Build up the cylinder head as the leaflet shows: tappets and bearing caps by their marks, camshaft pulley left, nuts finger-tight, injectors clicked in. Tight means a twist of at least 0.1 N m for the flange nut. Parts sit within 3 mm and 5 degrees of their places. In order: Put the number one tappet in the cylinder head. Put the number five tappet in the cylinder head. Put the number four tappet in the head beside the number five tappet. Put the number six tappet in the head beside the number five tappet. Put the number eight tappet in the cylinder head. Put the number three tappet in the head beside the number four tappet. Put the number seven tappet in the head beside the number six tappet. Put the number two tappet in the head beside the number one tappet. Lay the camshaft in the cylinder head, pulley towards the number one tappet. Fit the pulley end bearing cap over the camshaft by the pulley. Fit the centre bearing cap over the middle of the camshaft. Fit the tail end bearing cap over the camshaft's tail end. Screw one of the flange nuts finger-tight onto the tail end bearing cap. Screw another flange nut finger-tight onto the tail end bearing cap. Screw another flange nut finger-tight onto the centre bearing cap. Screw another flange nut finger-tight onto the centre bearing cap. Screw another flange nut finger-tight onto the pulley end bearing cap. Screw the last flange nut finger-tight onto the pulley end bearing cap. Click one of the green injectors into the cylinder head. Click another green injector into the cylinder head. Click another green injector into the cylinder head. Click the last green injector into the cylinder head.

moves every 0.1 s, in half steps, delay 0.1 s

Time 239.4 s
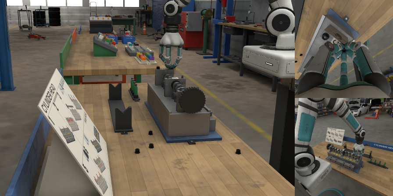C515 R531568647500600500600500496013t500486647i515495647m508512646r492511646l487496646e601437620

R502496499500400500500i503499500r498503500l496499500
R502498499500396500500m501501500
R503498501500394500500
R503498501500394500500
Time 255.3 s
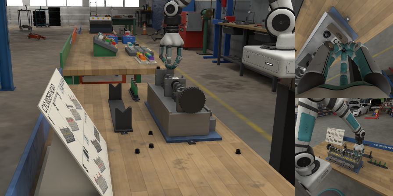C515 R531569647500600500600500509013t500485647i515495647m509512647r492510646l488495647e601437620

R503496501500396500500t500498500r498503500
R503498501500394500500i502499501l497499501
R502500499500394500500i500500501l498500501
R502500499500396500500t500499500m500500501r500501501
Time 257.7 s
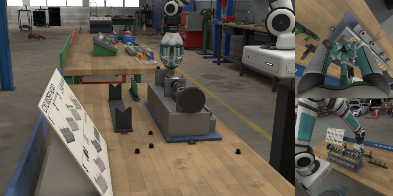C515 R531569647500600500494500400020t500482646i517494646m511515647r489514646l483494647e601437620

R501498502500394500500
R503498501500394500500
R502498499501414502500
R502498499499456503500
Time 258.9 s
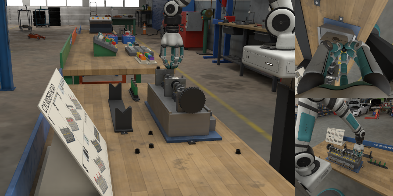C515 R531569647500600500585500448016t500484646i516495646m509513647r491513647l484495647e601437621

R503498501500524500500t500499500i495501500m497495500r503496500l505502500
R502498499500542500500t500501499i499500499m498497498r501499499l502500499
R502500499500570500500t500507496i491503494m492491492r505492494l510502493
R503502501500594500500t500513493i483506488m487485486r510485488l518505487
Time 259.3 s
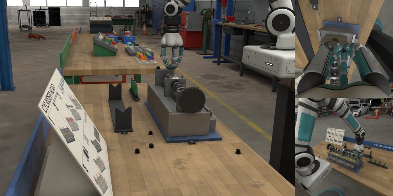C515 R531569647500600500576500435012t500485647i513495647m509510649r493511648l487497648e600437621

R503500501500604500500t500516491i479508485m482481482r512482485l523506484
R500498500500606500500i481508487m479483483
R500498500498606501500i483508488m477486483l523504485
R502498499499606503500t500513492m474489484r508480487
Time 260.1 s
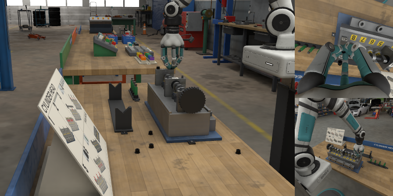C515 R531570647500600500439500420007t500489645i508494644m510503645r496513646l489494646e600437621

R498498501500606500500i487510490m487486487r506477486l519514485
R499498503498606501500r506477486l519516485
R501498502498606501500i488511490m487486487r505477485l518516486
R501498502500606500500m483488487r504476485
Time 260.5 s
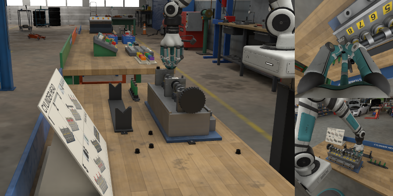C515 R531570647500600500401500487007t500489645i508495644m511503645r496512646l489493646e600437621

R501498502500606500500
R501498502500606500500i489512491r502474485
R501498504500606500500m483489487r501473485
R501498504500606500500i490513491r499472485
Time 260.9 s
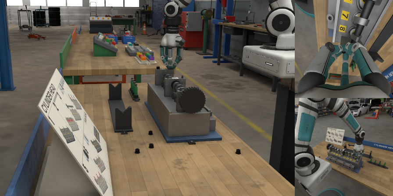C515 R531570646500600500420500560008t500490645i508495644m511502644r498514646l488497646e600437621

R501498504498604501500
R503498503498594501500i491514492m483491488l521506486
R504498505500576500500i484508488m485494491l522502486
R508498504500542500500t501513491m485491489l523498487
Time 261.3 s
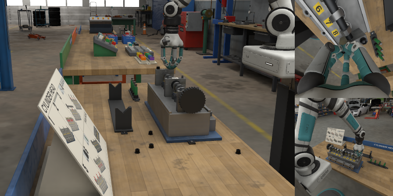C515 R530570647499600500482500598007t500490644i507493644m509501643r501514645l486505645e600437621

R509498501500514500500m487493491r494473487l523496487
R509498501t501512492m485492489r493474488l523495487
Rr494475488
Rt500509494i490507492m490493492r500483491l517498491
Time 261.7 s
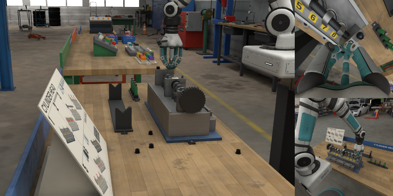C515 R530570647499600500501500600007t500489645i506490644m510500643r501512644l486504645e600437621

R508496499t500503498i497503498m496498498r500495498l505500498
Rt500501500i500501500m499500500r501501500l499501500
R506496500t500500499m499501500r500501500
Rt500500499i499501499r500501500l498500500
R504496501i499501499m498501499r499500500l498499500
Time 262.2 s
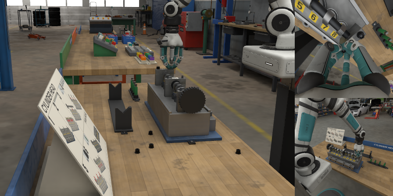C515 R530569647500600500502500600011t500487646i509489645m513502644r502514645l486505645e601437621

Rt500498499i501500498m499502498r497502499l496499500
R502494499t500498499i502500498m499503498r497503499l496499500
hold
Rt500499500i500501499
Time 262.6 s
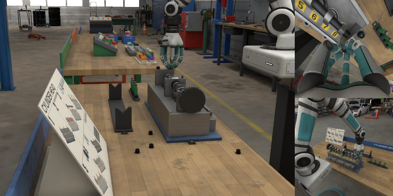C515 R531569647500600500501500600014t500485645i512489645m514504644r500515644l483504645e601437620

hold
R503498501t500498501i501502501m500504502r496500502l499496501
Rt500497502i503503502m499507503r493499502l500493501
Ri503503502m499508503r492499502l500493501
R503500501t500499501i502504501m497505502r495497501l503494500
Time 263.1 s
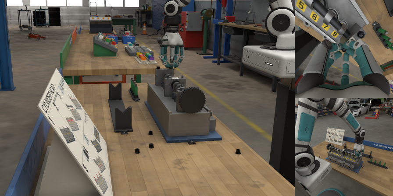C515 R531569647500600500501500600017t500483645i515490645m513508644r496517645l481500646e601437620

R503504501500498500500t500504501i498504501m496500502r499495501l505498501
R502506499500496500500m497498501
R502504499500500500500t500505500i496502500m497496500r502496500l505501500
R502500499500508500500t500506500i495502500m499499500r503495500l506501500
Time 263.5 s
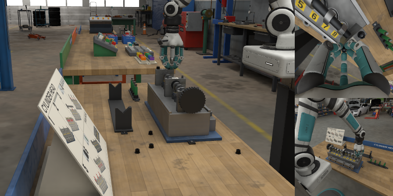C515 R531569647500600500500500600016t500484647i515495647m509513647r491513647l485496647e600437621

R502500499500524500500t500506500i495502500m499499499r500499500l506501500
R502500499500544500500t500502499i498501499m497497498r501498499l502500499
R502502499498570501500t500507495i489504493m492489493r506490493l510503493
R503502501498590501500t500513490i481507486m486481486r512482486l518505486
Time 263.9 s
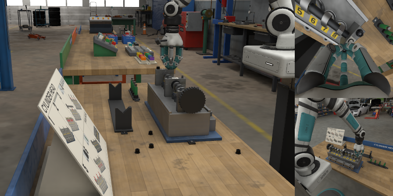C515 R531569647500600500517500599012t500488648i513496648m509512648r492512648l488497648e600437621

R503500501500598500500t500516489i477509483m483478482r515479483l523506483
R503500501500600500500i479511484m483480483r513481485l522504485
R503500501500602500500i480513484r510480485l521502486
R503500501500600500500i480514484m480483483r508479486l522498486
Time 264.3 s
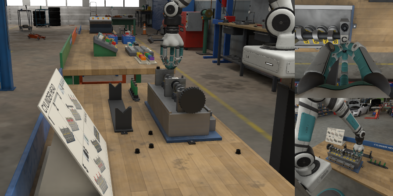C515 R531570647500600500570500572009t500488646i511493646m511509647r496511646l489500645e600437621

R502498499500590500500m478486484r506479486l524495486
R504498499498574501500i482514486m476489484r504478486l524491486
R504498499498542501500i483515486m473491484r502476486l525489486
Ri484517486m471493484r500475486l526488485
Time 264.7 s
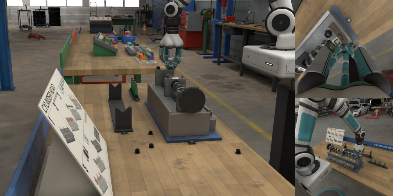C515 R530570647499600500600501505010t500489646i509493645m515503646r500513645l488503645e600437621

R504498501499502498500i485517487r500474486l524497485
Rt501515490m470494484r499473485
R506498498t501515490i486517487m469495484r499473485
Rt501511494i489511491m479493489r503481489l517501490
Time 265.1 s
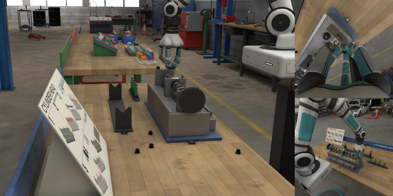C515 R530570647500600500600500499010t500489645i508494645m514503646r500513645l489496646e600437621

R506496498t500503499i497504498m494498498r500494498l505500498
Rt500499500i501500500m500501500r500501500l499500500
Rm501501500
R504496501t500500499i500501499m502502500r499500499
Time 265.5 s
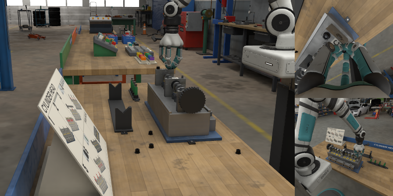C515 R530570647500600500600500499011t500488646i510492646m513503645r500514646l488496646e600437621

R504494501500500500500t500500499i500501499m501502500r498500500l499499500
Rt500498499i502501499m502503500r497503500l497499500
R502494499t500495500i505501500m501507501r494503501l494498500
Rt500494500i507502500m498508501r493502501
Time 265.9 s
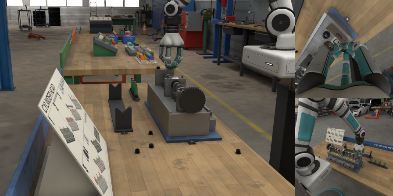C515 R531569647500600500600500499015t500485646i512491646m516505646r499515645l487495646e601437621

Ri507503500m497508501r493500501
Rt500499501i503501501m497505501r495499501
Rm498503500
R503498501t500501500r498500500
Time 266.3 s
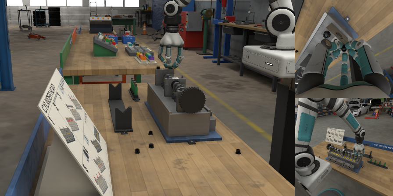C515 R531569647500600500600500499023t500480646i519494646m513514647r491516646l482494646e601437620

Rt500501500i499500500m498500500r499499500l501501500
R503502501500504500500t500501500i499501500
R503506501t500501500i499501500
R502504499500498500500
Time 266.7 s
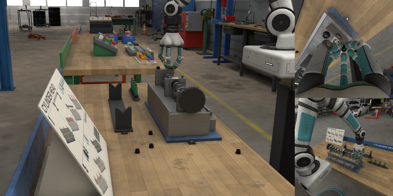C515 R531569647500600500600500498022t500481647i518494646m511515647r489515646l482494646e601437621

R502498499500484500500
R502496499500454500500
R503494501500426500500
R503494501500410500500
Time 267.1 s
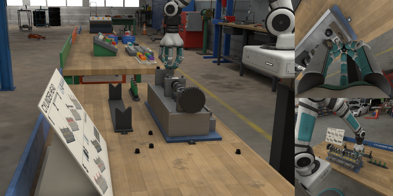C515 R531569647500600500599500513021t500482647i518494647m511515647r489515646l483494646e600437621

R503496501501402502500
R500498500501398502500
R502498499500398500500
R503498501499398498500
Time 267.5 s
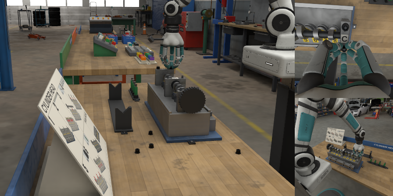C515 R531569647499600500567500574021t500482647i518494647m511515647r489515646l483494646e601437620

R503498501500406500500
R503498501500444500500
R502498499500480500500
hold
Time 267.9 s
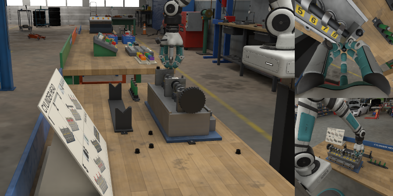C515 R531569647500600500511500599021t500482647i518494647m511515647r489515646l483494646e601437620

hold
R503502501500500500500t500502500i498500500m499498500r501499500l501500500
R503504501500498500500t500505500i495501500m497495500r503496500l504501500
R503504501t500505500
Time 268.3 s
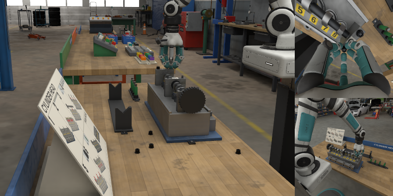C515 R531569647500600500509500600019t500483647i517494647m510514647r489515647l483494646e601437620

R503502501500506500500t500505500i495502500m496495499r503496500l504501500
R502500499500522500500t500505500i495502500m499499499r503496500l504502500
R502500499500542500500t500500499i497501500r501500500l504502500
R502500499498568501500t500500499i500500499r500500499l505502500
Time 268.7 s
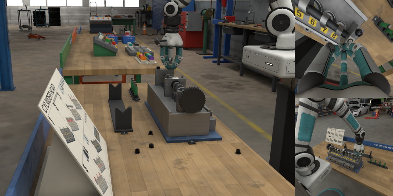C515 R531569647500600500520500598012t500487648i512496647m509512648r492512648l487496647e600437621

R503502501498590501500t500506497i493503496m494493496r504493496l505501497
R503502501500598500500t500513494i485506490m489486490r509485490l514504490
R503500501500600500500t500518490i476509484m484479484r514480485l521505484
R503500501500602500500t500519488i476511482m484480483r513480484l523504484
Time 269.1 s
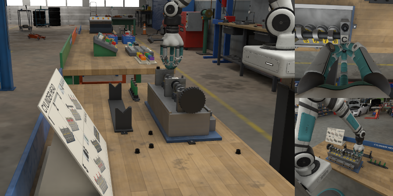C515 R531570647500600500574500567009t500488647i511494647m509510647r494511646l489499646e600437621

R503500501500600500500i477512483r511479485l522501486
R504500499500590500500m483484485r508478486l523497486
R504498499500576500500t500515491i483513487m483489488r504480488l520493489
R504498501500546500500t500514492i486514489m482493490r500481490l518489491
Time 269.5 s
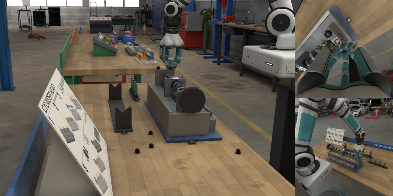C515 R530570647499600500599501510008t500489646i508492646m511505646r499512645l489504645e600437621

Rt500515491i484516487m479492488r499478489l520489489
Rt500517489i483517485m477491486r499475486l522494487
Rt501518489i482518485m476490485r500473485l522503485
R505498496499500498500t501514492i487509490m486489489r504479488l514509490
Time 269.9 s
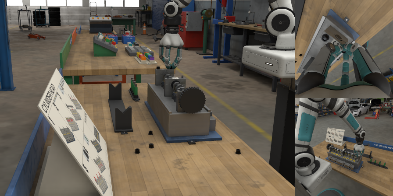C515 R530570647499600500600501490008t500489646i507492645m510505645r500513645l492491645e601437621

Rt500505498i496502498m497497498r502492497l505504497
Rt500499500i501497501m504500501r502500500l499501500
R506496494r501500500
Rt500499499i500497499m502501500r500500499l500501499
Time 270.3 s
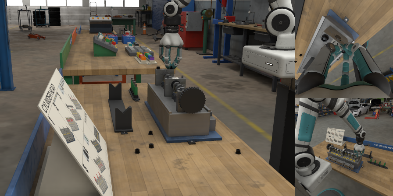C515 R530569647500600500599500490011t500487648i510494646m511505646r500514646l490490646e600437621

R503496497m501502500r499501499l501501499
Rt500499499i501498499m502503500r497503500l499501499
R502496499t500496499i504499499m502508499r493504500l496501499
R502496499i505501500m500509500r492502501l496502500
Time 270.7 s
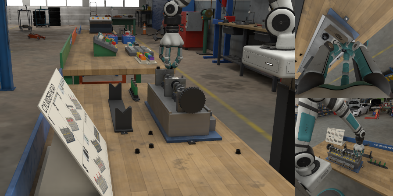C515 R531569647500600500599500490015t500485647i512492646m513507646r499515645l487489646e601437621

R502496499i505502501m499507501r493500501l496503501
Ri504502501m498503501r495499501l497503501
hold
Rm499500500
R503494501i501501500r499500500l499501500
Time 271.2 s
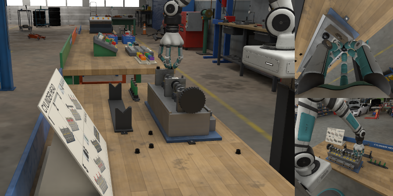C515 R531569647500600500600500490022t500481646i517493646m512515646r490516646l483493647e601437620

R502478499500490500500
R499458492500478500500
R495452468500456500500
R488458445500436500500
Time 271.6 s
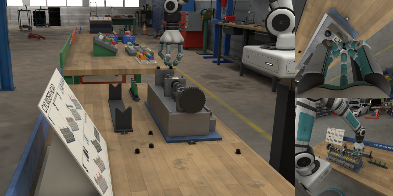C515 R530564646500600500600500498023t500481646i518494646m512515646r489516646l482494647e603436619

R485474429500420500500
R483492423499412498500
R484504427499410498500
R484506431500410500500
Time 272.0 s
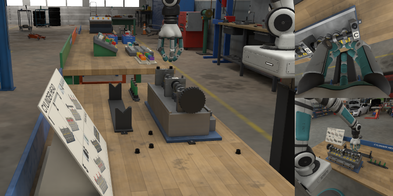C515 R527559632501600500586499551023t500481646i518494646m512515646r489516646l482494647e606434614

R484506438498410501500
R486508439497410499500
R488508443497410499500
R488506443497410499500
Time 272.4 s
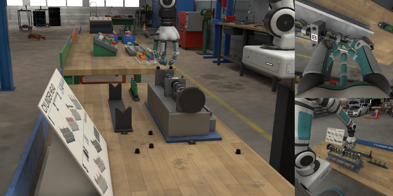C515 R523561618501600501535499594023t500481646i518494646m512515646r489516646l482494647e603435610

R488506445497412499500
R489506447497412499500
R489506447497410499500
R489506447497410499500
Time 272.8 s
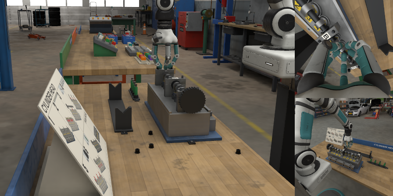C515 R520562605502600501470500595023t500481646i518494646m512515646r489516646l482494647e599436606

R487506447497410499500
R488504449497410499500
R488506449496410499500
R488506449496410499500
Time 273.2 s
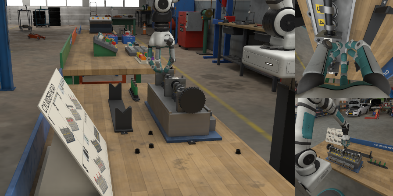C515 R518564594503600501417502556023t500481646i518494646m512515646r489516646l482494647e596438602

R489506447497410499500
R489508447497410499500
R487510447496410499500
R487512447496410499500
